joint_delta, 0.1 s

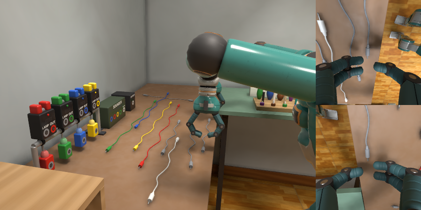R joints 106 81 -74 114 89 -90 52, 489 -280 57, 4 -14 -99, 99 12 2, 19, tips 0 -19 129, 12 17 130, -12 17 130. L joints 130 44 -94 105 102 -84 93, 447 46 55, -2 17 -99, -99 -12 0, 19, tips 0 18 130, 12 -17 130, -12 -17 130. Torso joints 344. Base. Camera 298 852 414, 36 -89 -29, -93 -37 0

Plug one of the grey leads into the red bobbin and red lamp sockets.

R475474488505467519531500t500500500i500500500m500500500 L476480489487473516500500t500500500i500500500m500500500
